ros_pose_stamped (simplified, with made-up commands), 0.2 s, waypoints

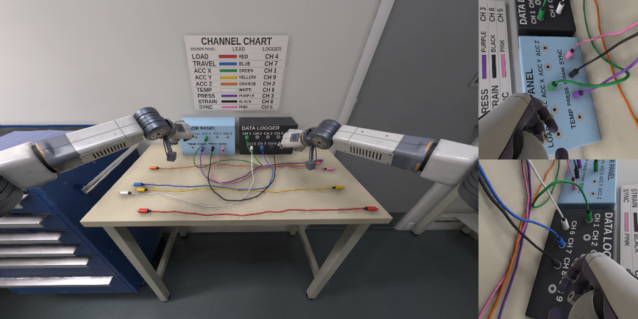R 757 -232 78, 66 -32 -68, 43 90 0, 11, tips 17 28 106, 17 66 108, 6 43 74, -10 40 66, -21 39 60. L 739 250 122, 58 46 -68, -62 78 0, 12, tips 18 -28 107, 17 -66 108, 6 -44 74, -10 -40 66, -21 -39 59. Base. Head 0 34. Camera 139 0 432, 83 0 -55, 0 -100 0
right_pose: {position: {x: 0.7570, y: -0.2318, z: 0.0781}, orientation: {x: 0.203, y: 0.894, z: -0.091, w: 0.390}}
right_gripper: {position: 0.0112}
right_thumb: {thumb_x: 0.0171, thumb_y: 0.0283, thumb_z: 0.1065}
right_index: {index_x: 0.0174, index_y: 0.0657, index_z: 0.1079}
right_middle: {middle_x: 0.0065, middle_y: 0.0433, middle_z: 0.0739}
right_ring: {ring_x: -0.0097, ring_y: 0.0402, ring_z: 0.0661}
right_little: {little_x: -0.0215, little_y: 0.0391, little_z: 0.0597}
left_pose: {position: {x: 0.7389, y: 0.2500, z: 0.1215}, orientation: {x: -0.302, y: 0.864, z: 0.133, w: 0.380}}
left_gripper: {position: 0.0118}
left_thumb: {thumb_x: 0.0179, thumb_y: -0.0280, thumb_z: 0.1067}
left_index: {index_x: 0.0173, index_y: -0.0660, index_z: 0.1077}
left_middle: {middle_x: 0.0064, middle_y: -0.0436, middle_z: 0.0738}
left_ring: {ring_x: -0.0100, ring_y: -0.0399, ring_z: 0.0658}
left_little: {little_x: -0.0211, little_y: -0.0392, little_z: 0.0595}
base: {forward: 0.0000, left: 0.0000, turn_left: 0.000}
head: {pan: 0.000, tilt: 0.588}

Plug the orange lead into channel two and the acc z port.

right_pose: {position: {x: 0.7541, y: -0.2581, z: 0.0751}, orientation: {x: 0.265, y: 0.877, z: -0.118, w: 0.382}}
right_gripper: {position: 0.0114}
right_thumb: {thumb_x: 0.0176, thumb_y: 0.0276, thumb_z: 0.1060}
right_index: {index_x: 0.0173, index_y: 0.0657, index_z: 0.1080}
right_middle: {middle_x: 0.0065, middle_y: 0.0435, middle_z: 0.0737}
right_ring: {ring_x: -0.0097, ring_y: 0.0400, ring_z: 0.0658}
right_little: {little_x: -0.0213, little_y: 0.0391, little_z: 0.0593}
left_pose: {position: {x: 0.7326, y: 0.2810, z: 0.1147}, orientation: {x: -0.375, y: 0.834, z: 0.170, w: 0.368}}
left_gripper: {position: 0.0124}
left_thumb: {thumb_x: 0.0179, thumb_y: -0.0271, thumb_z: 0.1067}
left_index: {index_x: 0.0171, index_y: -0.0659, index_z: 0.1075}
left_middle: {middle_x: 0.0064, middle_y: -0.0437, middle_z: 0.0740}
left_ring: {ring_x: -0.0101, ring_y: -0.0405, ring_z: 0.0651}
left_little: {little_x: -0.0216, little_y: -0.0393, little_z: 0.0590}
base: {forward: 0.0000, left: -0.0002, turn_left: 0.000}
head: {pan: 0.003, tilt: 0.590}
